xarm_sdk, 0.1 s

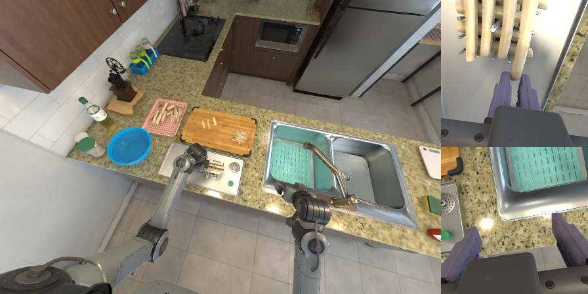R 429 -231 1161, 50 0 -87, 0 -100 0, 94. L 464 187 1005, 0 0 -100, -100 1 0, 13. Base. Head 15 63. Camera 221 16 1814, 44 12 -89, 26 -97 0
right.set_servo_cartesian([428.5, -231.0, 1161.4, 179.9, -30.0, 0.1])
right.set_gripper_position(850)
left.set_servo_cartesian([463.7, 187.3, 1005.2, -179.9, 0.0, -90.3])
left.set_gripper_position(116)
base.move(0.0, 0.0, 0.0)
head.move(14.9, 62.9)

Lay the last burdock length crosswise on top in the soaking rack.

right.set_servo_cartesian([428.8, -231.0, 1161.5, 179.9, -30.0, 0.1])
left.set_servo_cartesian([463.7, 187.3, 1003.2, -179.9, 0.0, -90.3])
left.set_gripper_position(98)
base.move(0.0, 0.1, 0.0)
